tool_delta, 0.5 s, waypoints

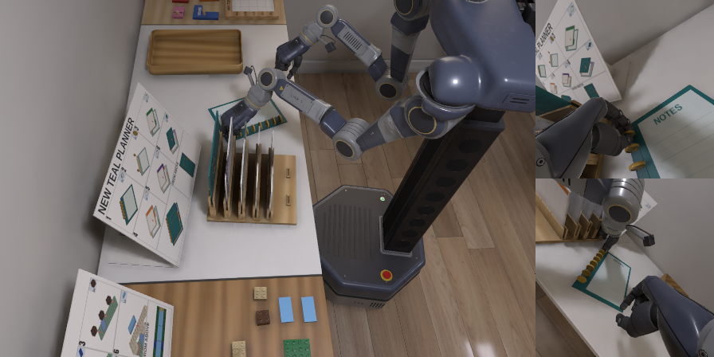R 105 979 1106, -8 100 -3, -93 -8 -36, 0, tips 15 36 124, 16 59 125, 7 43 74, -10 40 66, -22 40 59. L -71 1051 904, -6 100 -2, 89 6 45, 0, tips 15 -39 124, 23 -53 126, 7 -54 125, -10 -43 56, -22 -42 51. Base. Camera 1075, 4 82 57, 100 -4 0

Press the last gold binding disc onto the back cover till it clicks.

R500500500500500500501t500500500i500500500m500500499r500500500l500500499 L499502507499499494500t503478491i497512495m499511495r499500500l500500500 B500500500
